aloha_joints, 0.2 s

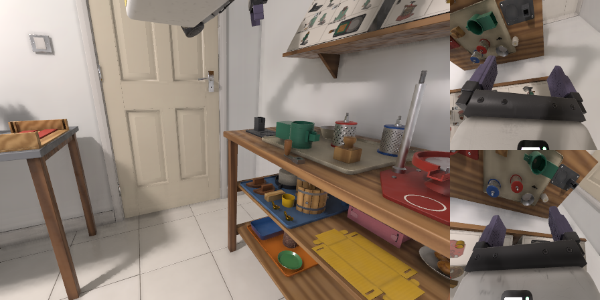R joints 109 31 -97 107 -73 78 45, 483 -67 1208, 4 17 -99, -49 86 12, 80. L joints 77 65 -50 116 -88 111 20, 449 353 1237, 15 -3 -99, 48 88 5, 94. Torso joints 415. Base. Camera -140 -474 953, 44 85 -29, 89 -46 0
[1.342, 1.133, -0.865, 2.030, -1.537, 1.936, 0.347, 1.00, 1.904, 0.540, -1.693, 1.864, -1.282, 1.365, 0.794, 0.85, 0.415, 0.000, 0.000, 0.000]

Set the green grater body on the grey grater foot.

[1.339, 1.131, -0.865, 2.037, -1.533, 1.932, 0.357, 1.00, 1.906, 0.547, -1.694, 1.869, -1.281, 1.370, 0.793, 0.85, 0.415, 0.003, 0.039, 0.071]
